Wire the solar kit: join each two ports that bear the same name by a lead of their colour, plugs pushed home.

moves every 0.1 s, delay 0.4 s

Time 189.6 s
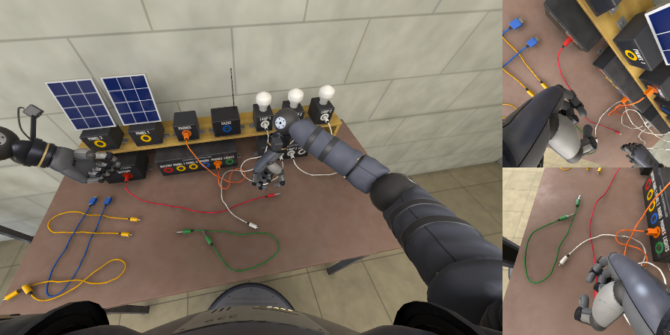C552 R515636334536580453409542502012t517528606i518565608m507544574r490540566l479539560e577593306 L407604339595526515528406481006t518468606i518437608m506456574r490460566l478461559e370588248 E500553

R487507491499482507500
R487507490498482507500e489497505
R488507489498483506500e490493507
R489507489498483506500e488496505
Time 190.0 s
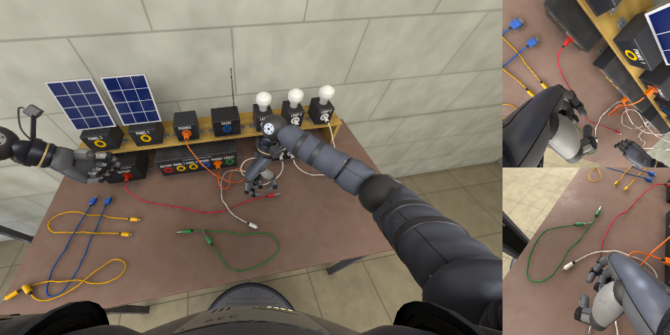C552 R509640332539585463408532477012t517528606i518565608m507544574r490540566l479539560e571594306 L407604339595526515528406481006t518468606i518437608m506456574r490460566l478461559e370588248 E500553

R489507488497483507500
R489507488496483506500
R490507487496482506500
R490507487496482506500e485496504
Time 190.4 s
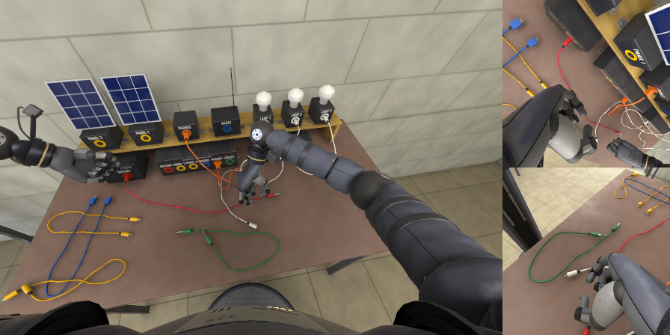C552 R504642328540587471414524456012t517528606i518565608m507544574r490540566l479539560e567593308 L407604339595526515528406481006t518468606i518437608m506456574r490460566l478461559e370588248 E500553

R490508487496482505500e485494504
R491508488495483505500
R491509488495484504500
R493511490496486503500
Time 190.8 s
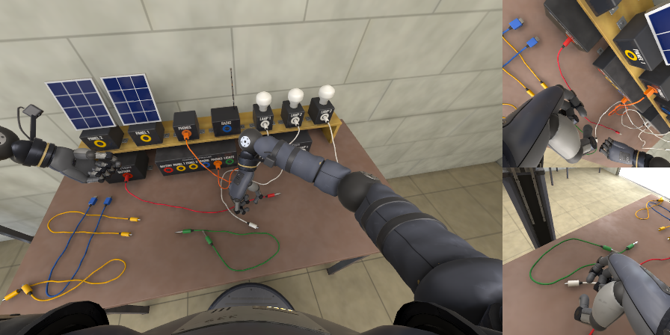C552 R499646322538590477429512431012t517528606i518565608m507544574r490540566l479539560e559593309 L407604339595526515528406481006t518468606i518437608m506456574r490460566l478461559e370588248 E500553

R496513493497489503500
R498514497497492502500e488500499
R500510499e492497501
hold
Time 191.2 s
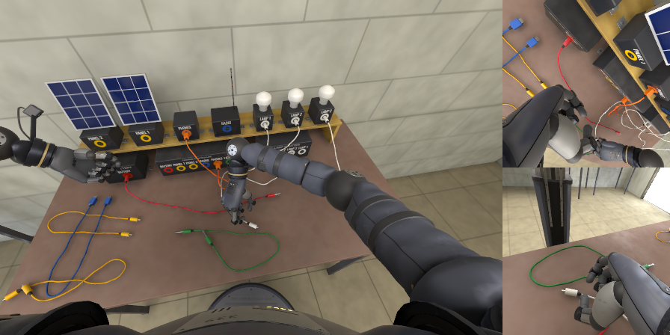C552 R495650317538590480447503415012t517528606i518565608m507544574r490540566l479539560e551594308 L407604339595526515528406481006t518468606i518437608m506456574r490460566l478461559e370588248 E500553

hold
hold
R503505498500499500500
R507510497500498500500
